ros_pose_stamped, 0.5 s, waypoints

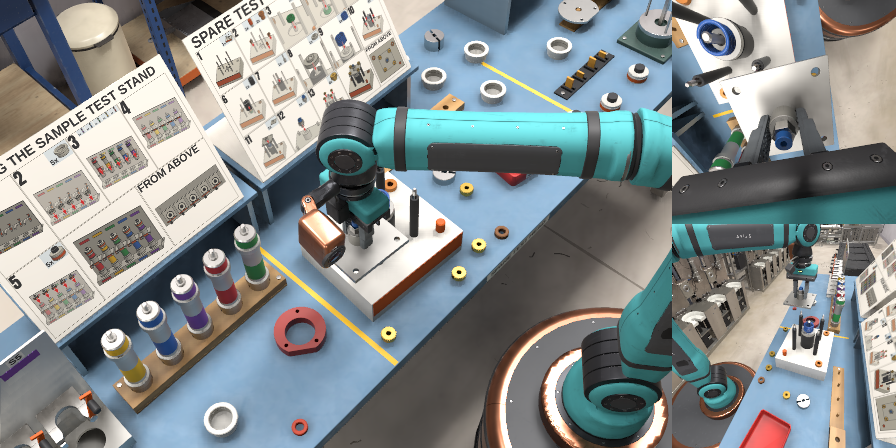R 523 188 236, 0 1 -100, -95 32 1, 32. Camera 134 782 1216, 35 -49 -80, -86 -50 -7
pose: {position: {x: 0.5230, y: 0.1881, z: 0.2365}, orientation: {x: -0.581, y: 0.814, z: 0.004, w: 0.000}}
gripper: {position: 0.0315}

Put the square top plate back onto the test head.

pose: {position: {x: 0.5506, y: 0.0712, z: 0.2336}, orientation: {x: -0.581, y: 0.814, z: 0.000, w: -0.002}}
gripper: {position: 0.0000}
